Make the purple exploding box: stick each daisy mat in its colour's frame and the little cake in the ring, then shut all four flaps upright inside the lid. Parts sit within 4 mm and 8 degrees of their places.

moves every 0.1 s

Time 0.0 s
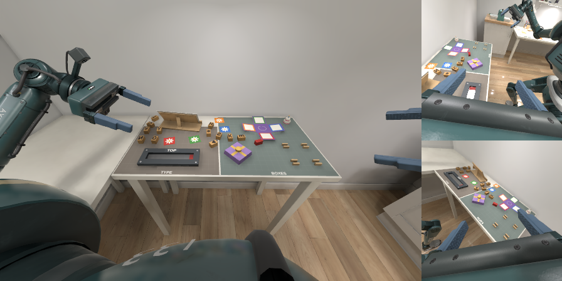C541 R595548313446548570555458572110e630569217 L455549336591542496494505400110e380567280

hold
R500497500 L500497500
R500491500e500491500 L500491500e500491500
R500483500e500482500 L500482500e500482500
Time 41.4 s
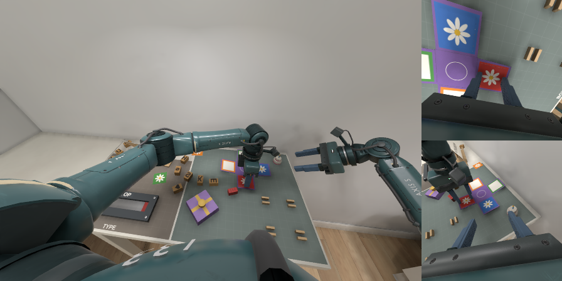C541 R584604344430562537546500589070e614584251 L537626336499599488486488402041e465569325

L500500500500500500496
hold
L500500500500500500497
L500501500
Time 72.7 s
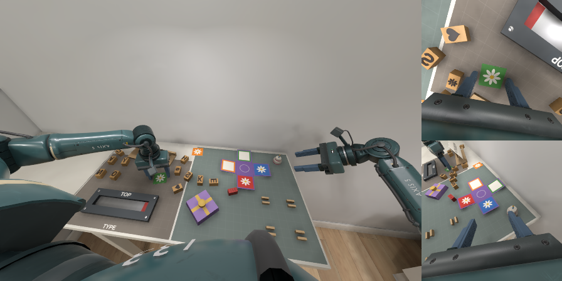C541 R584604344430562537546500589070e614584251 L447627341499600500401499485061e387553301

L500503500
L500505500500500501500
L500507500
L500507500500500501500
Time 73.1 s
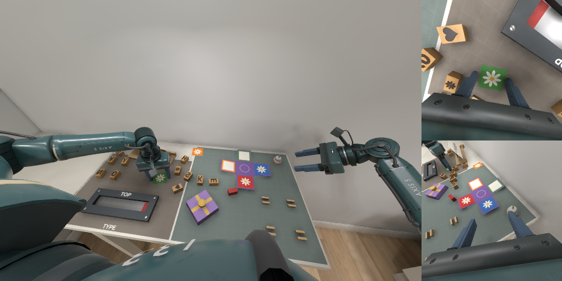C541 R584604344430562537546500589070e614584251 L447629341499600500401499485061e387553301

L497505499500500502500
L495506499499500503500
L494506499499500504500
L492506499499500504500
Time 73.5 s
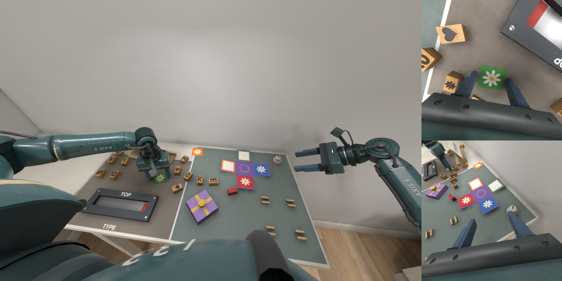C541 R584604344430561537546500589070e614584251 L447629341497600500401497485062e387554302

L490506498499499504500
L489506498
L492502499500500501500
L495499499500500498500
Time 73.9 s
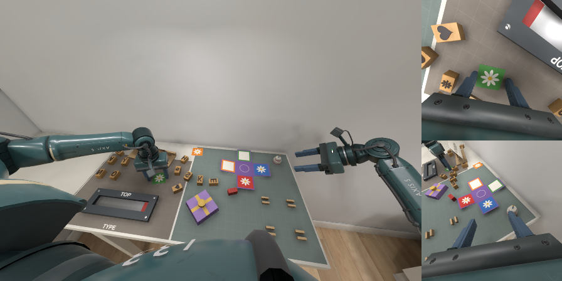C541 R584604344430562537546500589070e614584251 L445629340498600500401498484061e387553300

L499496500
L501494500
L501496500
L500498500
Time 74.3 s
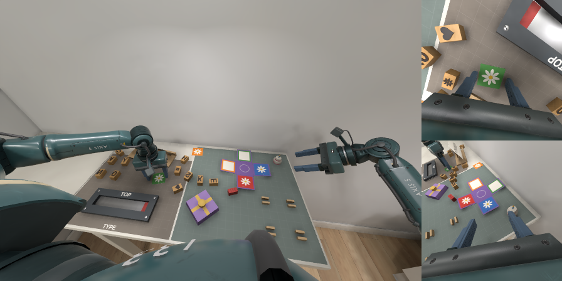C541 R584604344430562537546500589070e614584251 L445627340499600500401499484061e386552299

hold
hold
L501503500
L502506501
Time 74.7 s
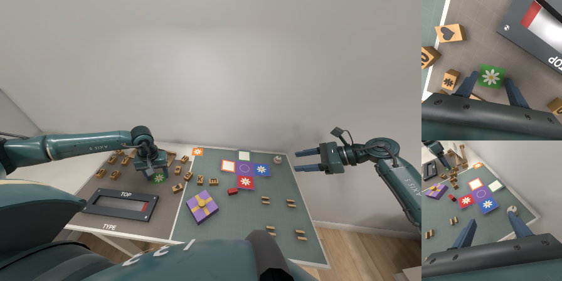C541 R584604344430562537546500589070e614584251 L446628340499600500401499484061e386552300

L502509500
L501510500
L500508500
L499508500500500500500
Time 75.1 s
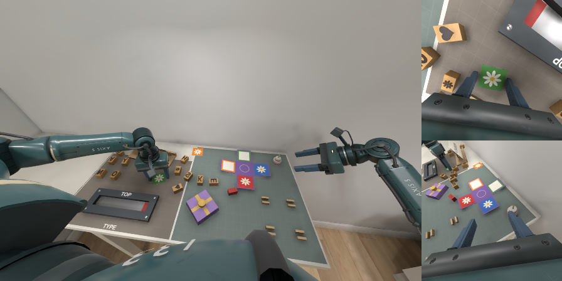C541 R584604344430561537546500589070e614584251 L446629341499600500401499484060e387553301

hold
hold
L499506500
L500504500500500500497
hold
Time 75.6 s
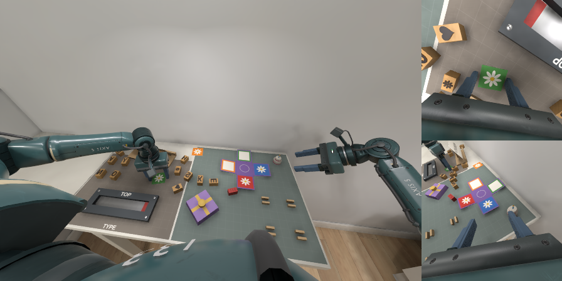C541 R584604344430561537546500589070e614584251 L446629341499600500401499484059e386553300

hold
hold
L499504500500500500497
L499504500500500500496
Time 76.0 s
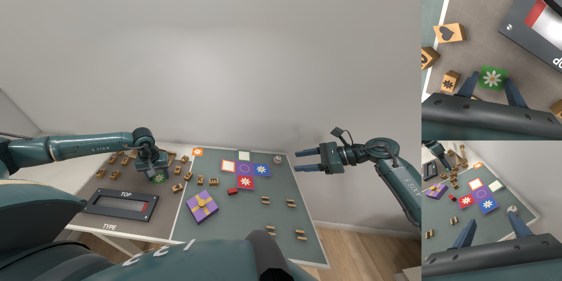C541 R584604344430561537546500589070e614584251 L446629341499600500401499484055e386553300

hold
L500504500500500500497
hold
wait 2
L499502499
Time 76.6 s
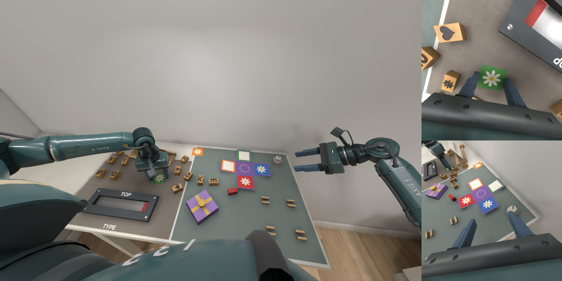C541 R584604344430561537546500589070e614584251 L446629341499600500401499485053e387553300

L499500499
L499498500
L500496500
L500492500
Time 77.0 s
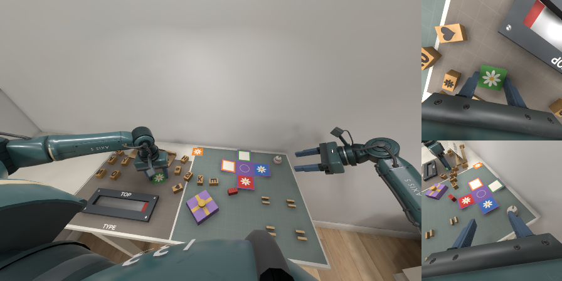C541 R584604344430562537546500589070e614584251 L446628340499600500401499484053e386553300

L499490500
L500493500
hold
hold
hold
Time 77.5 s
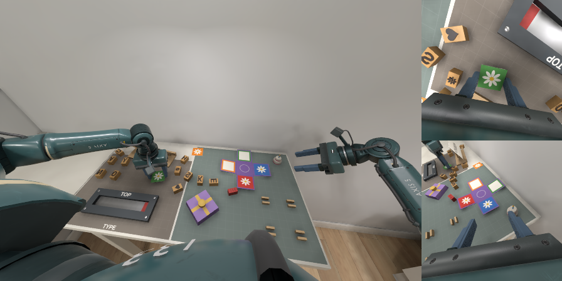C541 R584604344430562537546500589070e614584251 L446626340499600500401499484053e386552300

L513492504501501500500
L528484509501503500500
L539486513501504500500
L545492515502504500500e531506531
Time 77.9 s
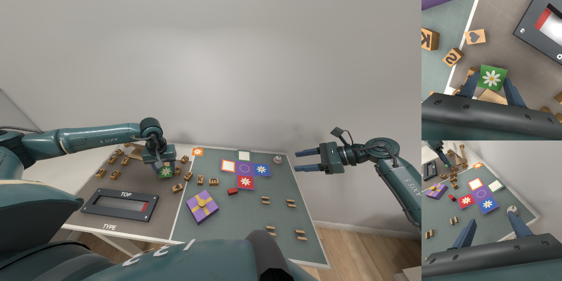C541 R584604344430562537546500589070e614584251 L457621344499600501401499488053e392554307

L548496516502504499500
L549499515502504500500
L549500515502504500500
L549500516502504499500
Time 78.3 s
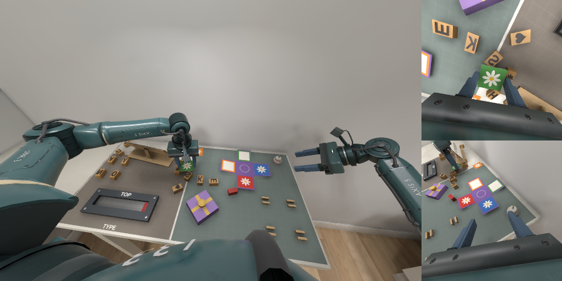C541 R584604344430562537546500589070e614584251 L478620351499600504400500494053e409558320

L549500516502504499500
L549500516502504500500
L549500515503504500500
L549500515503504499500
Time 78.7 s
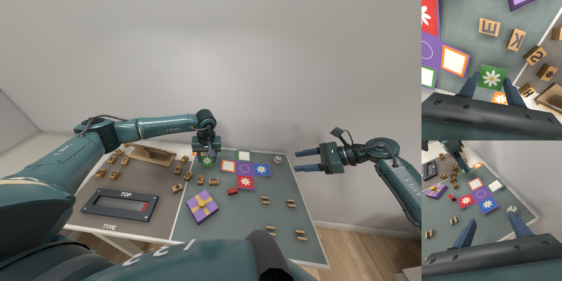C541 R584604344430562537546500589070e614584251 L500620358500600507400500500053e429560328

L549500516502504499500
L549500516502505500500
L550500516502505500500
L549500515502504500500
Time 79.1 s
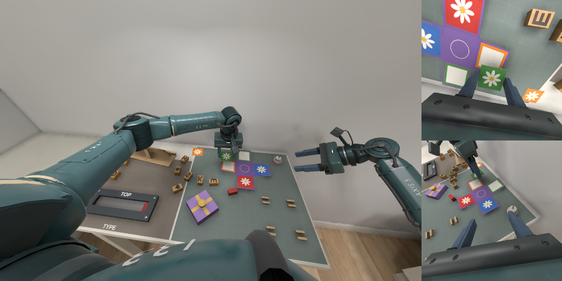C541 R584604344430562537546500589070e614584251 L522620365501600510400500507053e452559330

L546500515503504499500
L543501514503504499500
L532508511502503500500
L522514508502503500500
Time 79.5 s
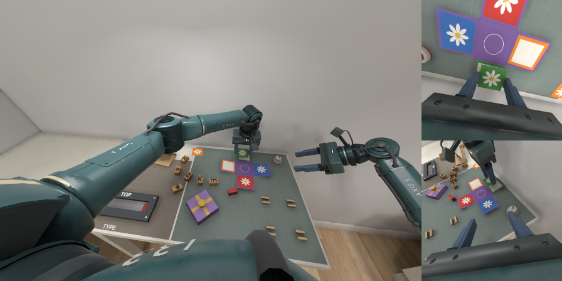C541 R584604344430562537546500589070e614584251 L540621370501599512401500513053e474558326

L510511505
L503504502
hold
hold
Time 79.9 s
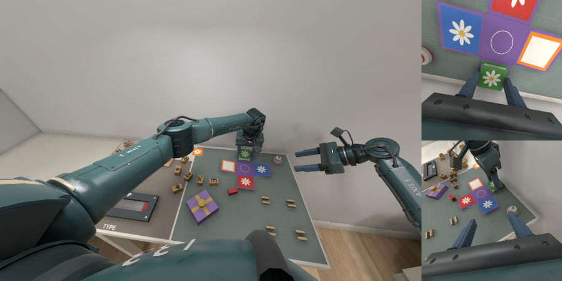C541 R584604344430562537546500589070e614584251 L543624372502599514401500514053e479559324

L499503501
L499506501500501500500
L499507501
L500507501
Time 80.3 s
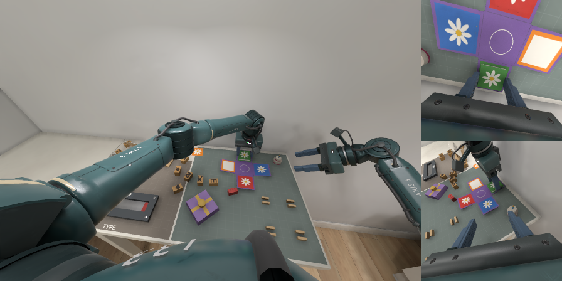C541 R584604344430562537546500589070e614584251 L542626372502599514401500515053e479560323

L500505501
L500503501
hold
hold
hold
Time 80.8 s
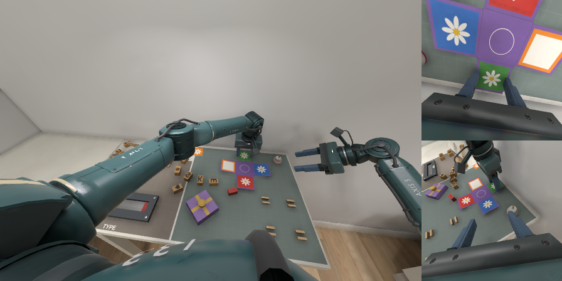C541 R584604344430562537546500589070e614584251 L542627372502599514401500515053e480560323

L500500500500500500504
hold
hold
hold
L500499499
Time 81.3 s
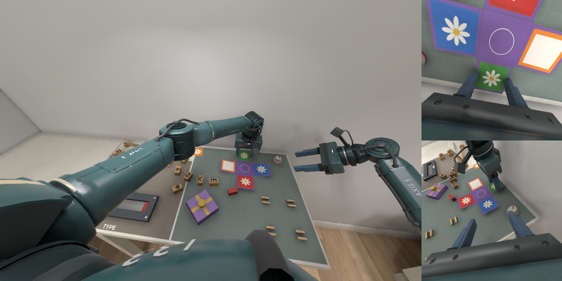C541 R584604344430562537546500589070e614584251 L542627372502599514401500515057e480560323

L500496499499500500500
L500496500498500500496
hold
L500499499500500500496
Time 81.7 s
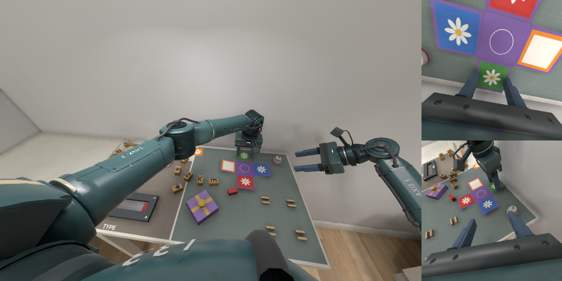C541 R584604344430562537546500589070e614584251 L542626372502599512401500515053e480560323

L500499499500500500496
L500500500500500500496
L500500500500500500496
L500500500500500500496
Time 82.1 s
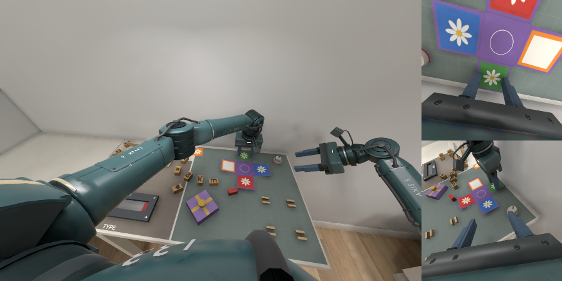C541 R584604344430562537546500589070e614584251 L542626372502599512401500515045e480560323

L500500501500500500496
L500500500500500500496
L500500500500500500496
L500501500500500500496
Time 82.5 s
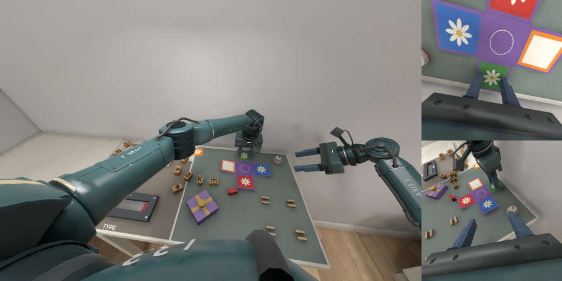C541 R584604344430562537546500589070e614584251 L542626372502599512401500515037e480560323

L500501500500500500496
L500501500
L500503501
L500506501
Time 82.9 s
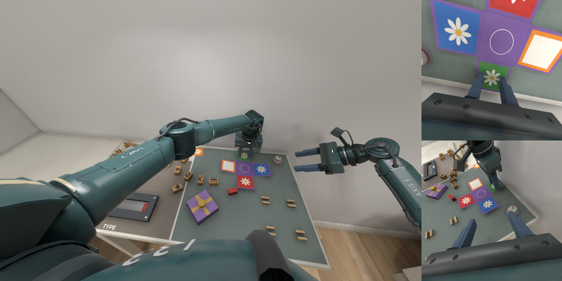C541 R584604344430562537546500589070e614584251 L542627372502599512401500515033e480560323

L500506500
L500504500
L500504500
hold
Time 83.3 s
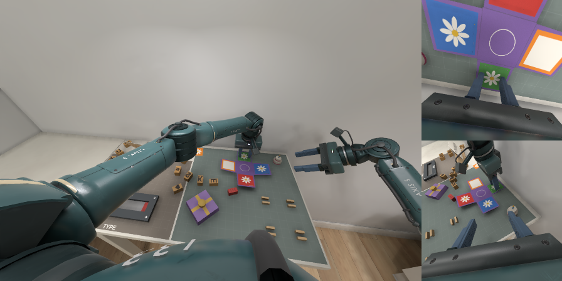C541 R584604344430562537546500589070e614584251 L542628372502599512401500515034e481561322

hold
L500497500
L497491501500500500527
L486485503499499500500
